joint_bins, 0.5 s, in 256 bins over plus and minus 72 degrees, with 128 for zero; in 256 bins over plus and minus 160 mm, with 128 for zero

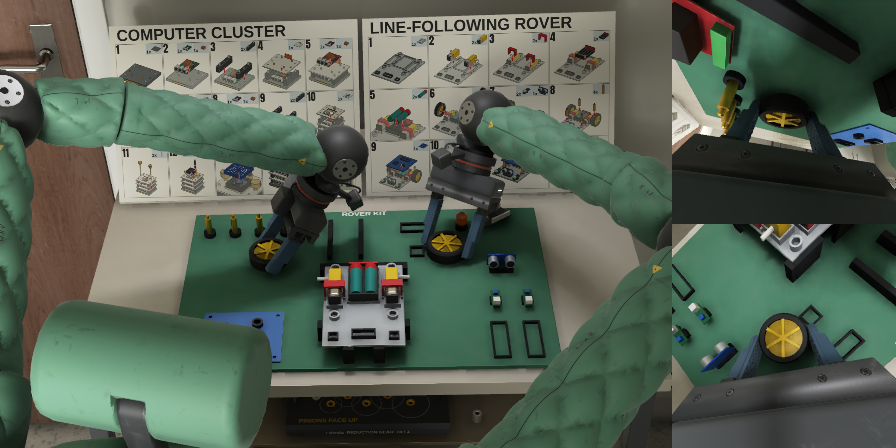R joints 108 36 -115 83 -43 95 61, 797 -189 25, -54 20 -82, 35 94 0, 63. L joints 116 19 -121 97 -67 102 0, 732 86 25, -23 53 -82, -91 -41 0, 63. Torso joints 468. Camera -556 -355 1190, 75 19 -64, 21 -98 -4

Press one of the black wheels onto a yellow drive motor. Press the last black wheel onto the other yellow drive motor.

135 128 130 132 122 131 122 122 132 134 133 134 129 121 127 122 129
